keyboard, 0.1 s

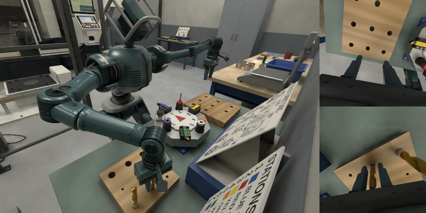R -3 487 290, 0 100 0, -87 0 -50, 26. L 330 312 920, -1 100 0, -71 0 -70, 53. Base. Camera 1350, 2 51 86, 100 -4 0

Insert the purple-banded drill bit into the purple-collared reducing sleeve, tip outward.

R> x26
